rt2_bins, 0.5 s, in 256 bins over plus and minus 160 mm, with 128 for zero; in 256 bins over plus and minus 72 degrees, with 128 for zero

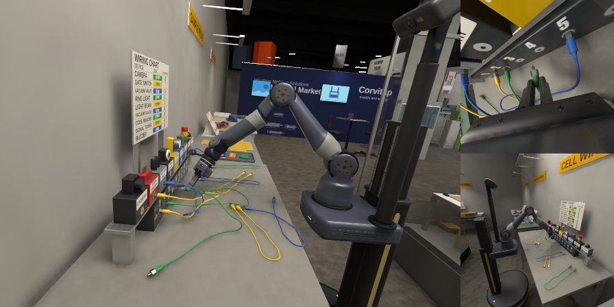R 672 0 68, 48 37 -79, -1 -90 -43, 12. Base. Camera 529 899 474, -2 -97 -26, -100 0 9

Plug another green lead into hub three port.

0 130 128 122 128 128 128 255 128 128 128
